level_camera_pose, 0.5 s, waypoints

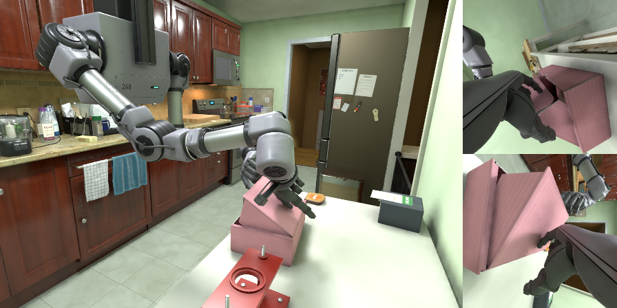R 180 286 597, 68 73 11, -28 11 95, 51, tips 15 1 125, 24 90 126, 5 43 74, -11 40 66, -27 38 59. L 117 285 751, 65 34 -67, 73 -5 68, 52, tips 15 -1 125, 25 -93 125, 5 -43 75, -11 -40 66, -27 -38 60. Base. Camera 404, 0 24 97, 100 -2 0
R545571399568573511472511595051t500500500i500500500m500500500r500500500l500500500 L529571438565534433573495568052t500500500i500500500m500500500r500500500l500500500 B500500500

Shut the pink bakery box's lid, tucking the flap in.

R544575400567573511471512595055t500499500i501509499m500500501 L527574439566534433573495569050i500505500
